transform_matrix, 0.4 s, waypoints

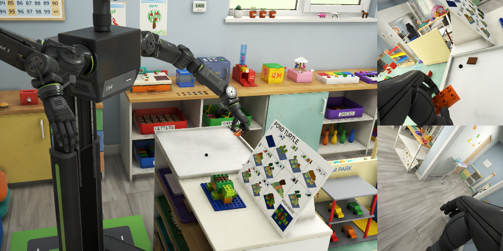R 277 -440 421, -1 0 -100, 92 -39 0, 81, tips 13 -10 103, 18 89 104, 3 90 105, -11 90 102, -24 88 86. L 407 566 86, 0 -16 -99, -100 8 -1, 17, tips 15 -19 91, 14 -58 92, 5 -38 53, -8 -36 47, -18 -35 43. Base. Camera 1008 -1176 910, -41 82 -40, 88 47 5
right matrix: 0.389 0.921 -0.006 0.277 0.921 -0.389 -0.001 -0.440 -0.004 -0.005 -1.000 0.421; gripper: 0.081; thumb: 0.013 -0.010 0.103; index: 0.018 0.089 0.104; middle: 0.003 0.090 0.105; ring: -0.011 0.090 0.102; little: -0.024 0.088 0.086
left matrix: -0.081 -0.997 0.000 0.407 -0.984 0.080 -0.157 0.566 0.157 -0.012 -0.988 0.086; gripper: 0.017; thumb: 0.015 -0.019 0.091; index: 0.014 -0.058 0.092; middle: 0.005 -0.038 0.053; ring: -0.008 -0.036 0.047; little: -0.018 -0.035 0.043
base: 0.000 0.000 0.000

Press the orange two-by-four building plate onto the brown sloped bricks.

right matrix: 0.389 0.921 -0.006 0.274 0.921 -0.389 0.000 -0.439 -0.002 -0.005 -1.000 0.421
left matrix: -0.078 -0.997 -0.011 0.405 -0.985 0.079 -0.151 0.565 0.152 -0.001 -0.988 0.086; gripper: 0.002; thumb: 0.015 -0.030 0.086; index: 0.016 -0.045 0.086; middle: 0.005 -0.038 0.052; ring: -0.008 -0.035 0.048
base: 0.024 -0.048 0.000
